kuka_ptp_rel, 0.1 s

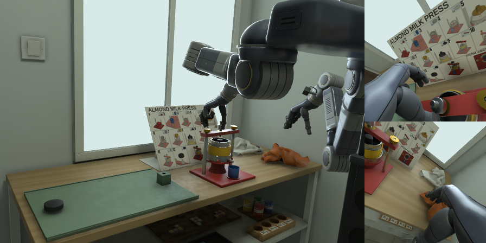R joints 37 28 -3 119 24 -113 -19, 415 -347 222, 0 0 -100, 100 1 0, 96, tips 15 -12 123, 21 106 124, 4 106 125, -13 107 122, -28 104 102. L joints -8 96 -106 58 67 -82 97, 604 -44 217, 0 0 -100, -89 -46 0, 63, tips 16 -3 124, 24 -81 126, 6 -82 125, -10 -40 66, -21 -39 60. Torso joints 573. Base. Camera -409 696 452, 85 -49 -18, -49 -87 6

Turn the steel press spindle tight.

R: PTP_REL {A1 -0.02, A2 0.01, A3 -0.02, A4 -0.05, A5 -0.02, A6 0.03, A7 0.01}
L: PTP_REL {A1 -1.13, A2 -0.51, A3 0.06, A4 -2.68, A5 0.12, A6 -0.60, A7 0.16}
L: GRIP(58.0)
L: SET_thumb({thumb_x -0.2, thumb_y -1.3, thumb_z 0.0})
